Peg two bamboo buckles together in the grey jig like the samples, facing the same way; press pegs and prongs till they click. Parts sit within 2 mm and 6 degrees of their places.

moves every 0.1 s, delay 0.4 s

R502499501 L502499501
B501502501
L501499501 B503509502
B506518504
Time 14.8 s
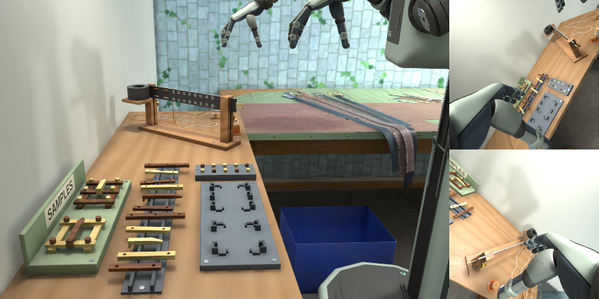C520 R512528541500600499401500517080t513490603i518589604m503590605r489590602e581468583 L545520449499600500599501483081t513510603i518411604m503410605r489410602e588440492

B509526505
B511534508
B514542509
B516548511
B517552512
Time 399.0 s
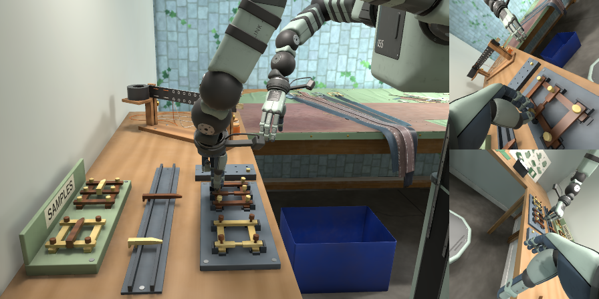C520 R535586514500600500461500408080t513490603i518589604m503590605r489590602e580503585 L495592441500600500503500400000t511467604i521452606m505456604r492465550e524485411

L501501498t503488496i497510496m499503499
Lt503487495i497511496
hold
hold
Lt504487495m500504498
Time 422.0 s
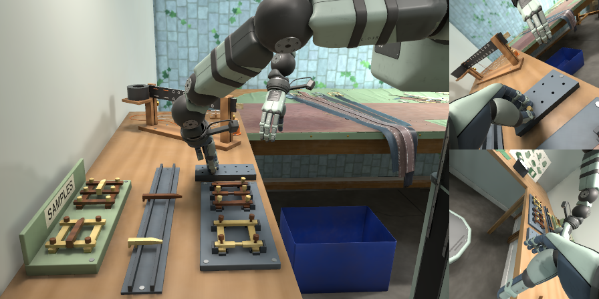C520 R535586514500600500461500408080t513490603i518589604m503590605r489590602e580503585 L492597473522598502504501400002t513467605i521448607m505457604r492464548e521509406

Lt500498501m501497502r500501503
hold
Lt500498500
L502497499
L502491499m500497502
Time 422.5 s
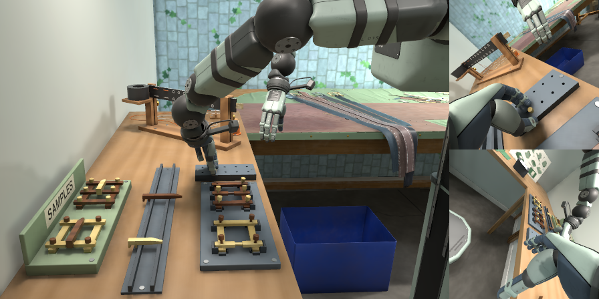C520 R535586514500600500461500408080t513490603i518589604m503590605r489590602e580503585 L492597473522598502504501400018t513477604i520445605m505448604r492466554e522509406

L501485499
L501481499500500501500m500501499
L501483500500500504500
L501488500499500507500
L502494501499501509500
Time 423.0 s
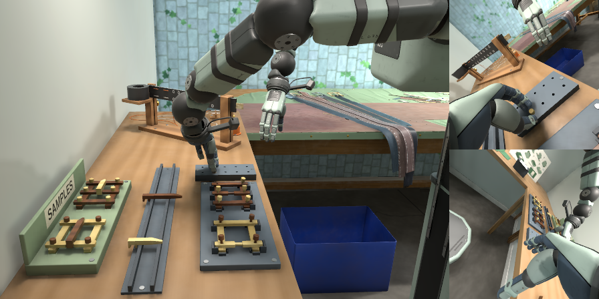C520 R535586514500600500461500408080t513490603i518589604m503590605r489590602e580503585 L492594473522598502504501400016t513475604i520446605m506445606r492466555e521508406

L502500501499501511500
L501506501499500510500
L501509500499500508500
L502509500500500506500
L501507500
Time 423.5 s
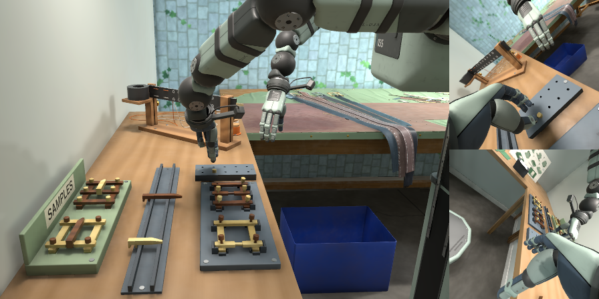C520 R535586514500600500461500408080t513490603i518589604m503590605r489590602e580503585 L492589474511599501503501400016t513475604i520447605m506446605r492466555e521501403

L501505499500500501500
hold
hold
hold
hold
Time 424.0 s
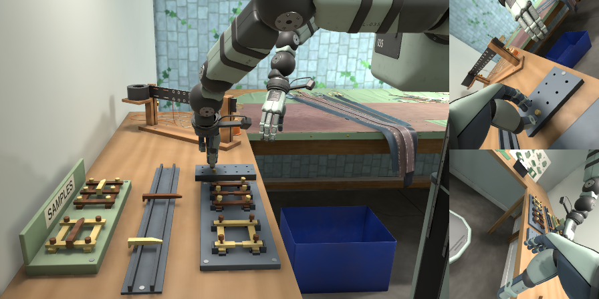C520 R535586514500600500461500408080t513490603i518589604m503590605r489590602e580503585 L491593474500600500503500400016t513475604i520447605m506446605r492466555e521501403

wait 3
L502501499
L502504499500500501500
L503507499
L502508499
L501507499
L501504499
L501502499
hold
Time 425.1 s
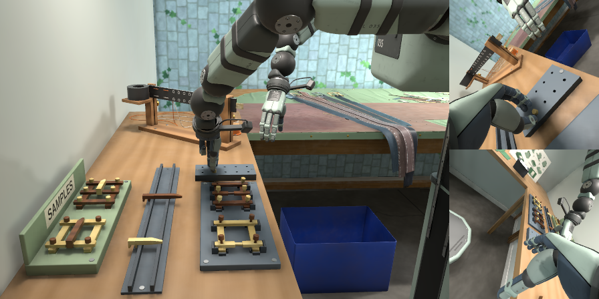C520 R535586514500600500461500408080t513490603i518589604m503590605r489590602e580503585 L492595474499600500503500400016t513475604i520447605m506446605r492466555e521502404

hold
hold
Lt500497500i500502500m500503500
L502501498500501500500t500496500i500503500m500504500
L502501498500502500500t500495500i500504500m500504500
